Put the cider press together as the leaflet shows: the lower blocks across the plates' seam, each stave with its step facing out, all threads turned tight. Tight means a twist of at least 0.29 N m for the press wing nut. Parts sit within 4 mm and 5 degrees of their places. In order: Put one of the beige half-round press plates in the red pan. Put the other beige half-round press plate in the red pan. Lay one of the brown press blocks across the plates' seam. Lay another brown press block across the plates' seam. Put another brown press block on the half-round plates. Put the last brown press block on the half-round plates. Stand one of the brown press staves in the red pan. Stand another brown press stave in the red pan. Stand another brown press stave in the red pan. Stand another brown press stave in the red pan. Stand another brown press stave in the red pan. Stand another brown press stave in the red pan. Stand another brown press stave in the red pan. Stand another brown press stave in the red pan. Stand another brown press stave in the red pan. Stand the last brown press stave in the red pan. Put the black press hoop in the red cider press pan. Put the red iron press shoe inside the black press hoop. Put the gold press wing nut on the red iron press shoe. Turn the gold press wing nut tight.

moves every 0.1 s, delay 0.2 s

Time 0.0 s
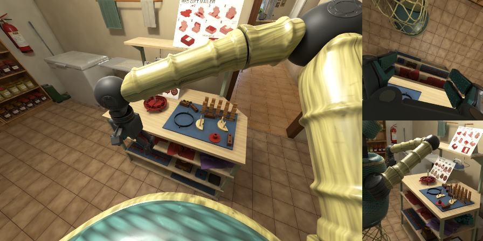C544 R454602320499600500406499534112e571515328

hold
B500500502
B500500509
B500500518
B500500527
R499500500 B500500536
B500500544
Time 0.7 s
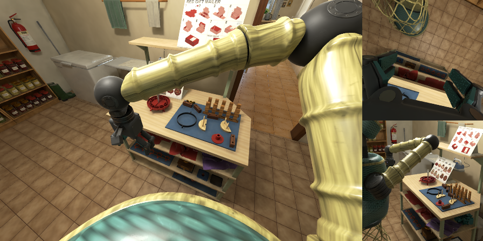C544 R454602320499600500406499534112e570515328

R499500500 B500500551
B500500558
B500500564
R499500499 B500500569
B500500573
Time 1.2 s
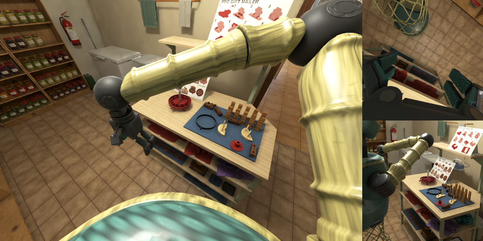C544 R453602320499600500406499534112e573516326

B500500576
B500500579
R499500500 B500500580
B500500581
B500500579
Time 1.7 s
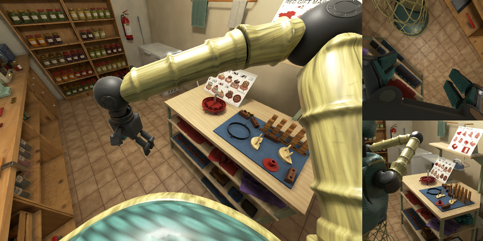C544 R453602320499600500406499534112e570515328

B500500577
B500500575
B500500571
B500500566
B500500560
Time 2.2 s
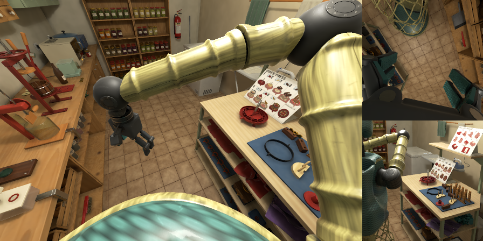C544 R453602320499600500406499534112e573515325

B500500553
R501500500 B500500546
B500500539
B500500530
B500500521
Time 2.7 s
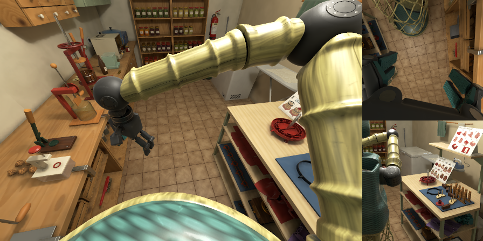C544 R453602320500600500406499534112e572515326

R501499500 B500500513
R502499500 B501500505
B507500500
B516500499
B526500500
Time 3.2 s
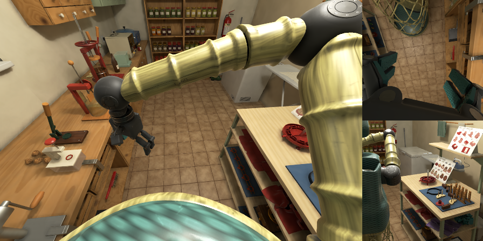C544 R454602320500600500406499534112e571515328

B535500500
B543500500
B550500500
B557500501
B562500501
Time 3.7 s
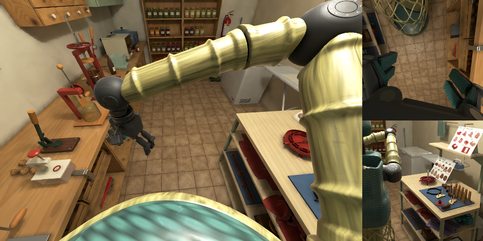C544 R454602320499600500406499534112e570515325

R500501502 B563500501
B565500501
B565500500
B563500500
B558500501
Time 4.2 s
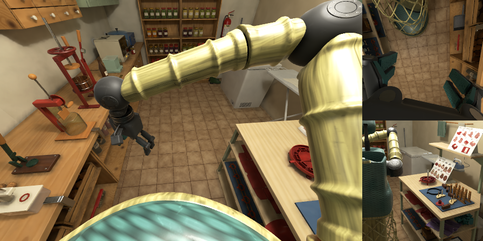C544 R454602320499600500406499534112e569516324

B553500501
B546500501
B538500500
B529500500
B520500500
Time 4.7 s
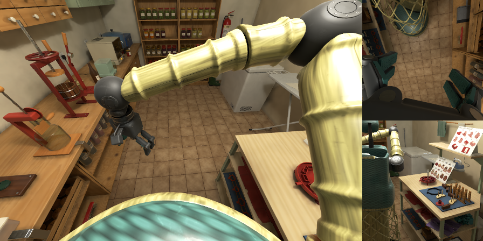C545 R454602320499600500406499534112e570515325

B510500500
B502500497
B500500490
B500500480
B499500470
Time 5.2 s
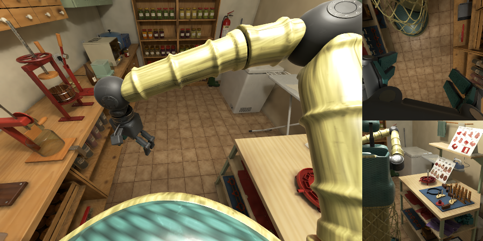C544 R454602320499600500406499534112e571516327

R502500501 B499500462
B500500453
B500500446
B500500439
B500500433
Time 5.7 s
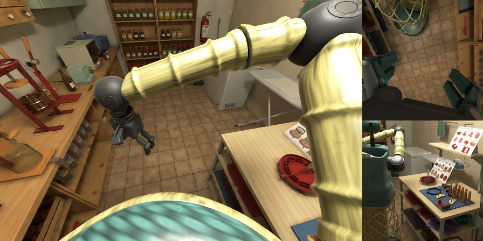C544 R454602320499600500406499534112e571516328

R501500499 B500500429
B500500425
B500500423
B500500420
B500500420
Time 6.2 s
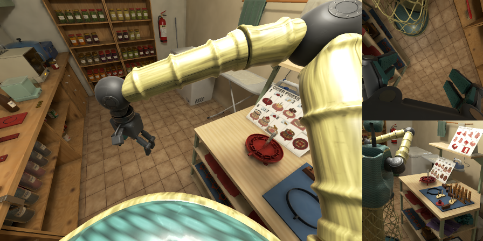C544 R454602320499600500406499534112e568516330

B500500421
B500500422
B500500426
B500500431
B500500436
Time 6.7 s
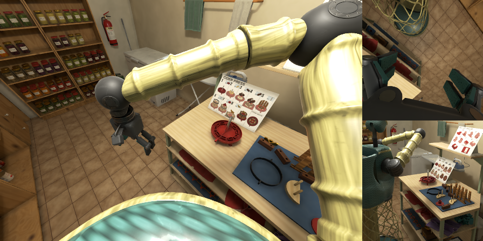C544 R454602320499600500406499534112e568516330

B500500442
R499500500 B500500448
B500500456
B500500465
B500500474
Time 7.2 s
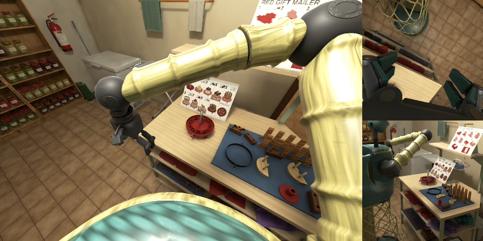C544 R454602320499600500406499534112e569516329

R499500500 B500500483
R498500500 B500500492
hold
hold
hold
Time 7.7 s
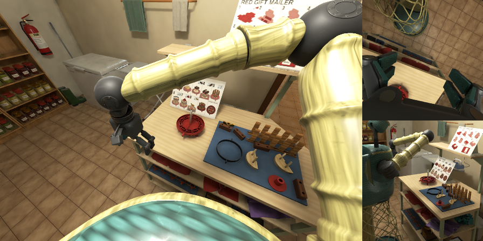C544 R454602320499600500406499534112e570516328

hold
R511503501500503500468
R524506503500507500500
R538509506500510500500
R548512507500513500500
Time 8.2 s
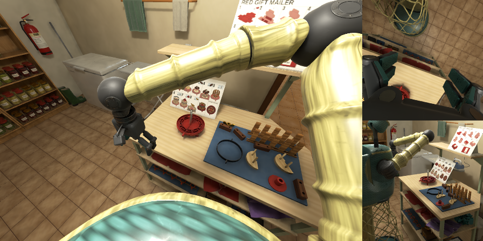C544 R455603320499600500407499536111e572516327

R551514507500514500500
R551513507500514500500
R551513507500515499500
R552514507499515499500
R552514508500515499500
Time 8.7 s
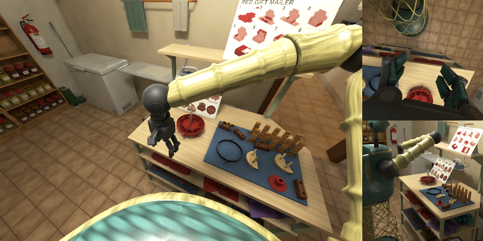C544 R483610325499600501420499559080e596517321

R552513508500515499500
R552513507500514499500
R552513507500514500500
R551513507500514500500
R551513508500515499500
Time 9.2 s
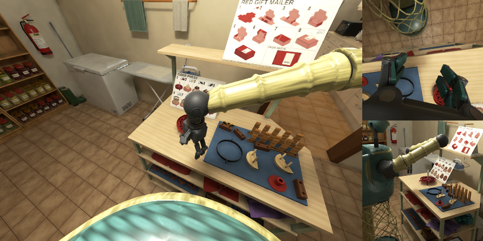C544 R510617329499600500438499578080e622520308

R551514508500514499500
R551514508500514499500
R551513507500515499500
R551513507500515499500e531514468
R551513508500514499500e529516468
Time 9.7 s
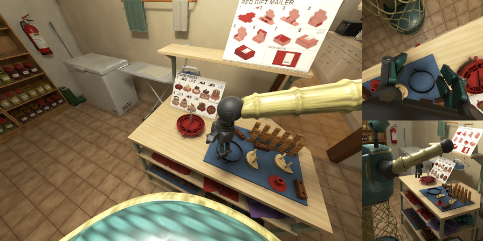C544 R539625333499600500461499592080e644526291

R552514508500514499500e526515468
R552513509500515499500e524514468
R551513508500515499500e522514469
R550514508500514499500e520514470
R550515509500514499500e517513472
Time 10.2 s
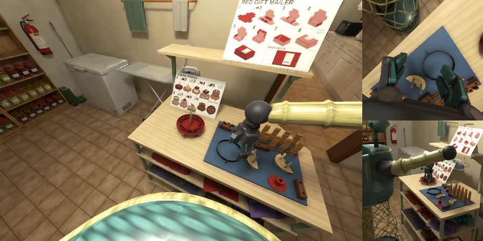C544 R568633338499600500489500599080e660534272

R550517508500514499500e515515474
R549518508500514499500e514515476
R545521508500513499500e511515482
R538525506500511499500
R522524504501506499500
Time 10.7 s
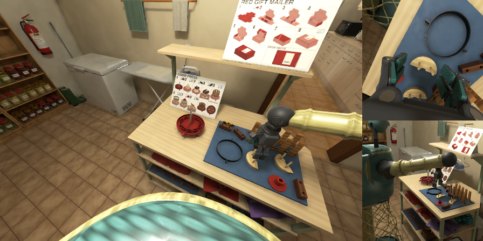C544 R598643342499600500519500598080e670543256

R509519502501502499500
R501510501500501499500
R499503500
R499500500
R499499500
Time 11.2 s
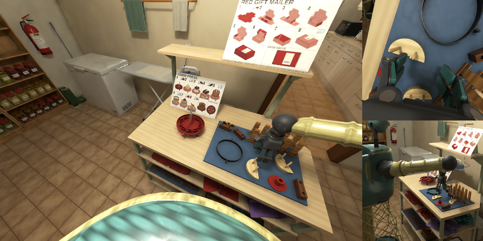C544 R607652344500600500528500596080e672549254

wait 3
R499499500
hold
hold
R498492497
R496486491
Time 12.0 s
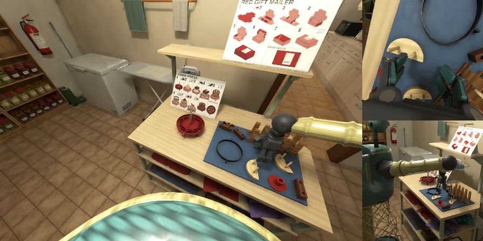C544 R607652344500600500527500596080e672548254

R493490481
R491498473500501500500
R492503473
R493506478
R495504488
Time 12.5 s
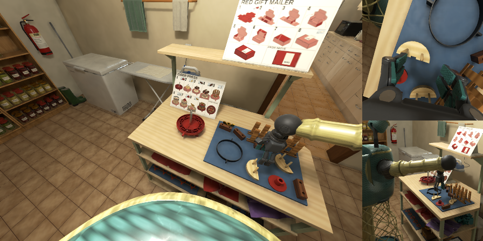C544 R605649336500600500528500596080e674547248

hold
hold
R500500499
R500501499
R499508499500501500500e502507501
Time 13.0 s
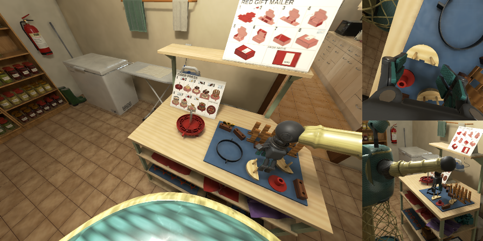C544 R603650330500600500528500596080e675548245

R498516500500502500500
R499519500
R500516500
R500509500
hold
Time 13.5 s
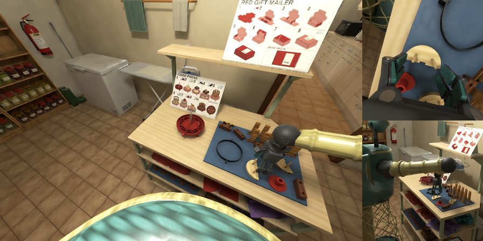C544 R602657330500600500530500595080e675551247

hold
R499499500500500500460
R499500500500500500460
R500500500500500500460
R500500500500500500460
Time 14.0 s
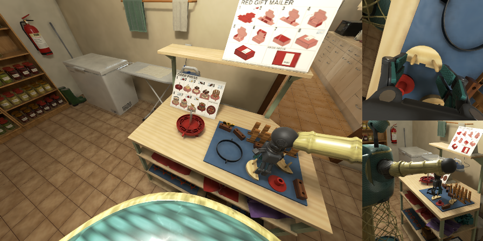C544 R603659330500600500530500595080e675552247

R500499500500500500490
R499499500500500500490
R499500500500500500490
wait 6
R500500500
hold
hold
R498490502
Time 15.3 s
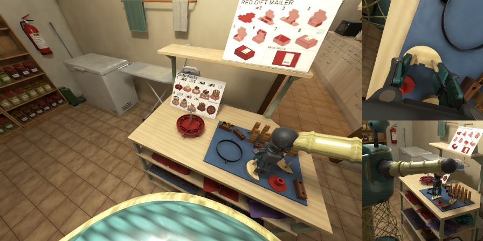C544 R603659330500600500530500595060e675552247

R494479506
R484472515500501500500
R473471524500502500500
R467473531500502500500
R465476534500502500500e479484542
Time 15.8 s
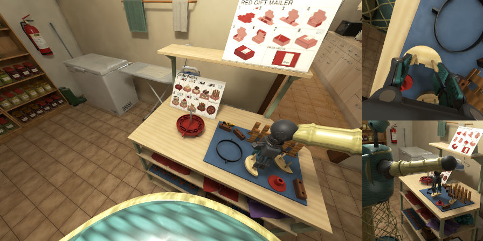C544 R599651333499600500531500595060e673548250

R464478534500502500500e477487543
R463479534501502500500
R462481535501502500500
R461481536500502500500
R461481536500502500500
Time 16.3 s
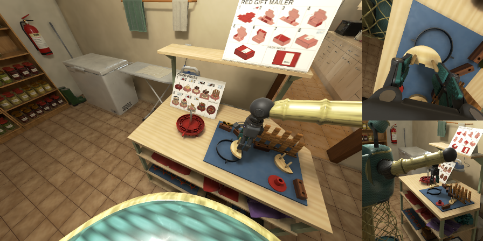C544 R578637353500600500535500594060e661538273

R462481535501502500500
R463482534501503500500
R463482535
R462481535501502500500
R462481535501503500500
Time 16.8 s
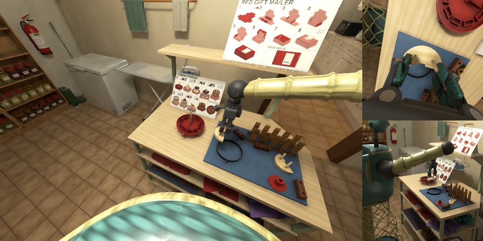C544 R557627372500600500539500592060e643531295

R462482535e466498529
R462481535501502500500
R463482535501502500500
R463481535500502500500
R462481535500502500500
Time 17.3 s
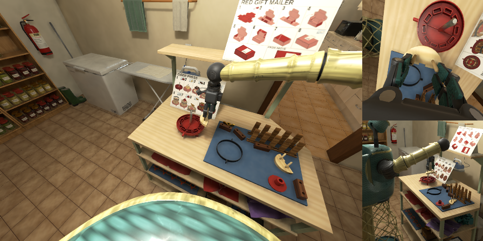C544 R536616392500600500543500590060e623528311

R463483535501502500500
R465489533501502500500
R468498529501502500500
R476514522
R485530514501501500500
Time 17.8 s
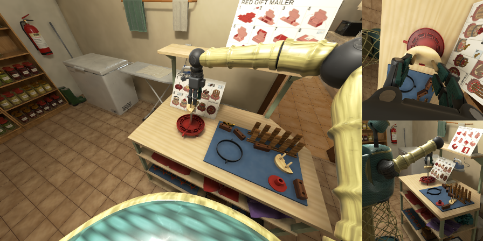C544 R518608409500600499546501589060e600529325

R494544506
R499552501
R501554499
R501549499
R500538499
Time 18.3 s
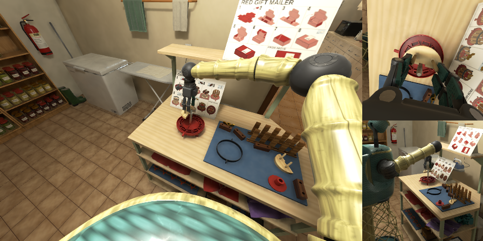C544 R510629416500600500548500588060e591540333

R500525499
R500511499
hold
R501499500
hold
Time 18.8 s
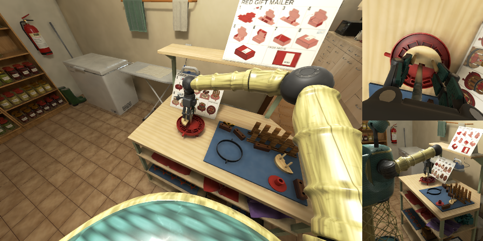C544 R510644416500600500548500588060e591549335

R500500500
hold
R500500499
R501501497
R503502496
R504503496
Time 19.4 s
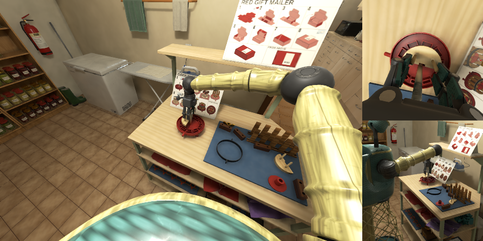C544 R510644416500600500548500588060e591549335

R503503496
R501504498
R500504500
R499505500
R498505500
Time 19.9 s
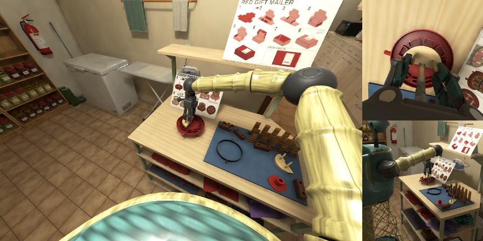C544 R512646414500600500548500588060e593549335

R498504501
R499503501
R500504500
R501504499
R501504499
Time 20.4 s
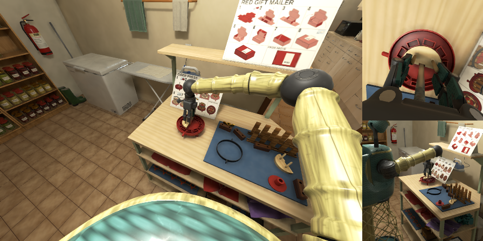C544 R511649414500600500548500588060e592551335

R500503499
hold
hold
R500501500500500500512
hold
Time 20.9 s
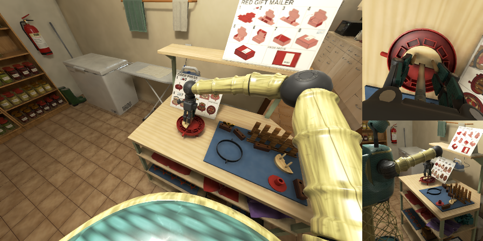C544 R512650414500600500548500588060e592552336

hold
hold
R500495500
R500485500
R504478497500502500500
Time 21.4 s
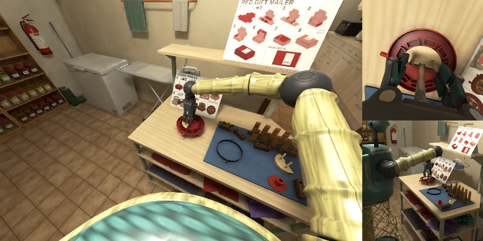C544 R512651414500600500548500588072e592552336

R514477492500508500500
R524482487500513500508
R531488483500516500500
R534493481500518500500
R534496481500519500500
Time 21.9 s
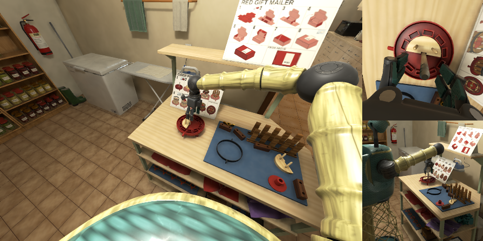C544 R519640410500600500560500580080e599544331

R535498481499519500500
R535499481499519500500
R535499481499519500500e524486480
R535500480500519499500
R535500480500519499500
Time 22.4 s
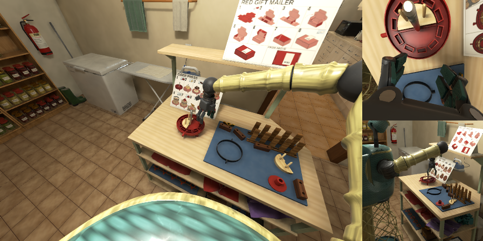C544 R538639399500600500584500554080e615537321

R534500481499519500500
R534501482499519500500
R534501481500519500500
R534500480500519500500
R534500480499519500500
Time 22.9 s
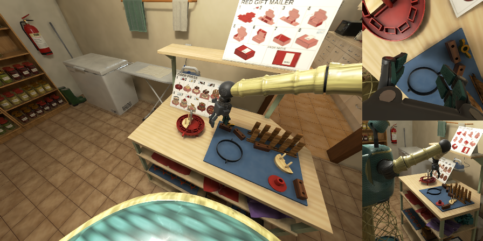C544 R558639389500600500598500519080e628530309

R534500482499518499500
R535501482499519499500
R534500481500519500500
R534500480500519500500
R535501480500519499500
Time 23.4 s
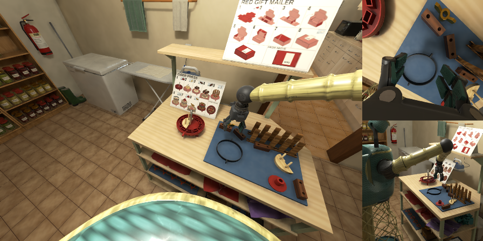C544 R577640378499600500598500483080e640526295

R534500482500518499500
R533500481499518500500
R534500481499519500500
R535501481500519499500
R534501481500519499500
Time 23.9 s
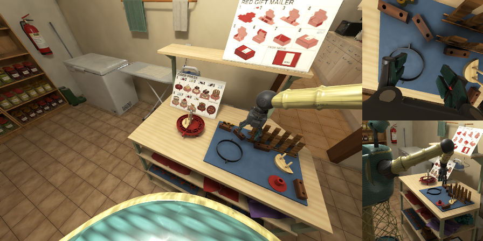C544 R595640369499600500588501452080e651524280

R533501481499519500500
R534500482499519500500
R534500481500519499500
R534500481500518499500e514503470
R534501481500518499500
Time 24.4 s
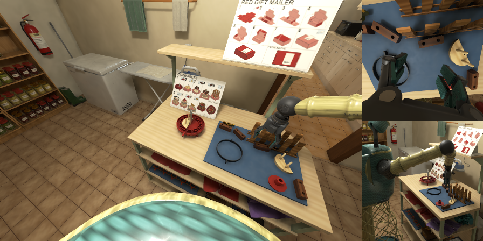C544 R616641357499600500561501421080e659523264

R534502481500519499500
R533504481499519500500
R534505481499519500500
R534507481500519499500
R532510482500518499500
